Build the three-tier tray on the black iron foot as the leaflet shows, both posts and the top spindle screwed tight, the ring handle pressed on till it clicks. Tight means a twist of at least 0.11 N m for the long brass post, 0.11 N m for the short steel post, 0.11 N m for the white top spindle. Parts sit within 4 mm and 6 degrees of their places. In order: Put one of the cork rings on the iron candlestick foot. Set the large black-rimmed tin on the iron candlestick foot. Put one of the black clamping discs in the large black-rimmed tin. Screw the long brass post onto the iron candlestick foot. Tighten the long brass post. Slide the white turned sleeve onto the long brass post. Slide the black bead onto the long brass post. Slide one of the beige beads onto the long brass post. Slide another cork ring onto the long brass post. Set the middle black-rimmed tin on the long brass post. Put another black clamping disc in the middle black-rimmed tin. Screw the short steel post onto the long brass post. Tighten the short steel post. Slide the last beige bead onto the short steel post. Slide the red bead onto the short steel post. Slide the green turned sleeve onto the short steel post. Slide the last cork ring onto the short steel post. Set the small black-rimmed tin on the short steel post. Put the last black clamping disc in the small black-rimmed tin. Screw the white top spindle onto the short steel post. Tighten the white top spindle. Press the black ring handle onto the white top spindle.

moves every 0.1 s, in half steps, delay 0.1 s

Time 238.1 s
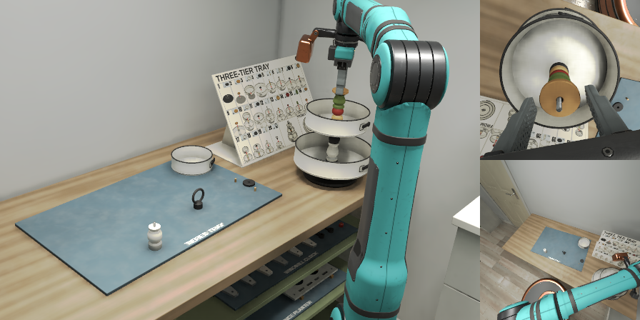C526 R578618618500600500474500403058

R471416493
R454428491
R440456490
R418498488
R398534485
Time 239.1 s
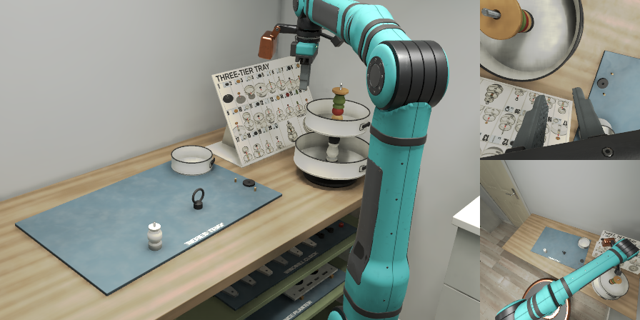C526 R549617614501600500474500403021

R363582480
R363584480
R363582480
R365582479
R363582480
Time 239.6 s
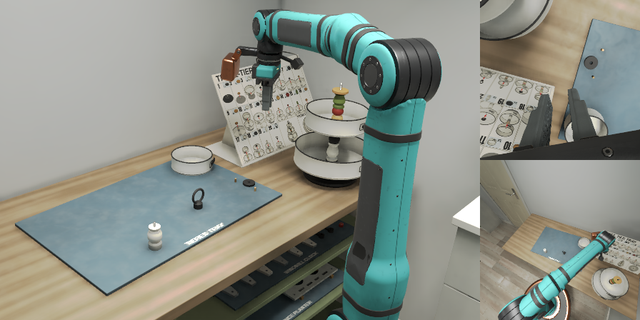C526 R523633611501600500474500403020

R363582480
R363582480
R365582479
R365582479
R365582479
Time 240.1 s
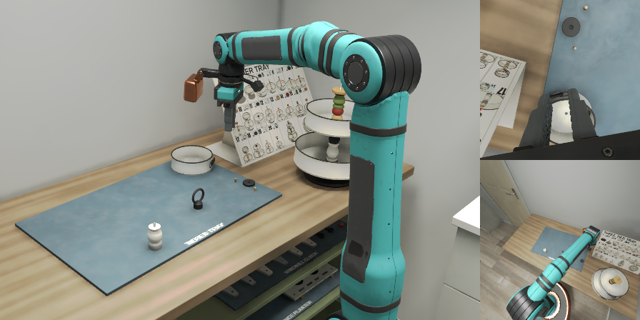C526 R497649608501600500474500403020

R368580480
R378576483
R393566484
R415552487
R440536490
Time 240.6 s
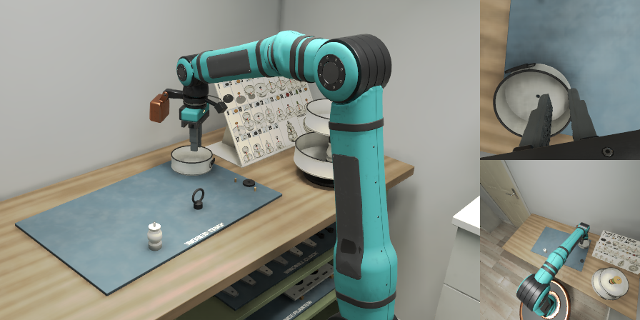C526 R474663605501600500474500403020

R465520494
R484508495
R495502498
hold
hold
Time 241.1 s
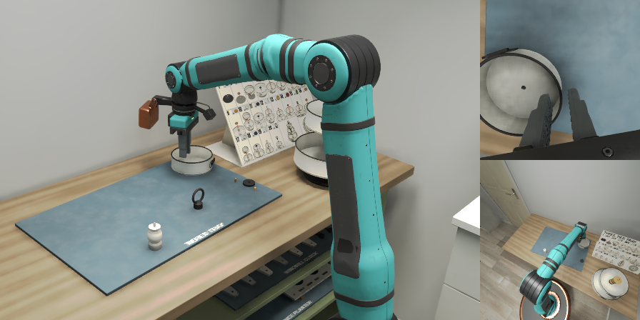C526 R467667604501600500474500403020

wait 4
R504496498
hold
hold
R504510498
R504528498
R504550498
R502564499
R502562499
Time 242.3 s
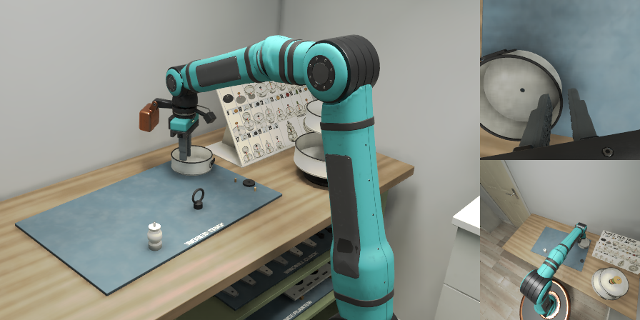C526 R468671604500600500474500403020

R502552499
R504534498
hold
hold
hold
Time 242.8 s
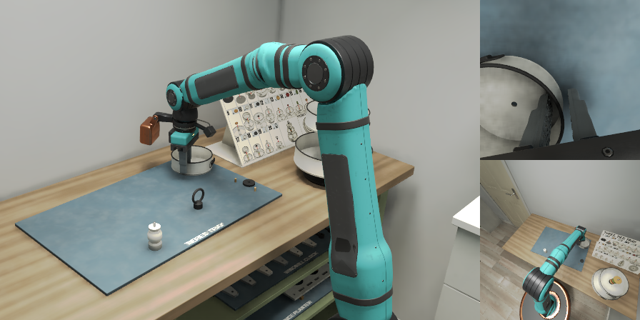C526 R468680604500600500474500403020

hold
R502498499501500502480
hold
hold
hold
